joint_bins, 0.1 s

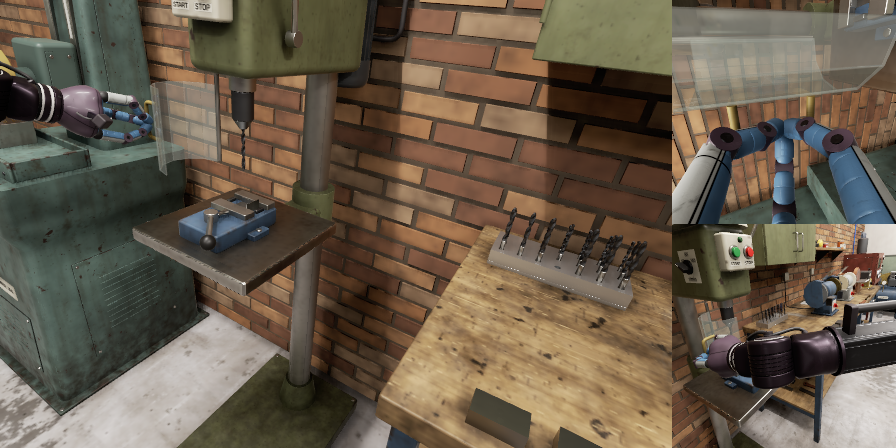R joints -1 197 200 -69 -56 -72, 1030 -170 231, 58 -76 -29, 25 51 -83, 1, tips 0 -7 146, 5 3 146, -11 7 146. Torso joints 703. Camera 195 -340 436, 86 -25 -45, -23 -97 10

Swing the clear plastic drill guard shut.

128 126 126 128 130 127 0 128 128 128 128 128 128 128 128 128 128
